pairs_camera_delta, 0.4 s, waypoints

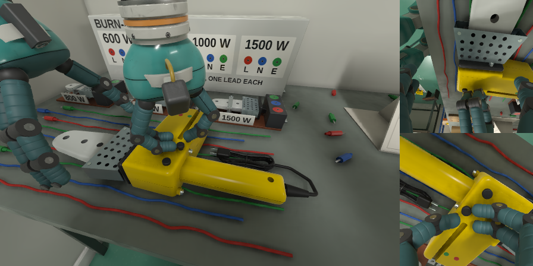R -32 16 249, 5 75 66, -95 25 -21, 14, tips 0 -16 129, 12 15 131, -12 15 131. L -142 -2 216, 41 76 51, 20 -62 76, 126, tips 0 75 145, 12 -74 147, -12 -74 147. Base. Head 14 40. Camera 248, 0 -77 -64

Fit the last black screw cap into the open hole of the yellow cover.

R: position x=+0 y=+8 z=+6 grip=-1 thumb thumb_x=+0 thumb_y=+0 thumb_z=-1 index index_x=+0 index_y=+0 index_z=+0 middle middle_x=+0 middle_y=+0 middle_z=+0 | L: thumb thumb_x=+0 thumb_y=-1 thumb_z=+1 index index_x=+0 index_y=+0 index_z=+0 middle middle_x=+0 middle_y=+0 middle_z=+0 | base forward=+0 left=+0 turn_left=+0.0
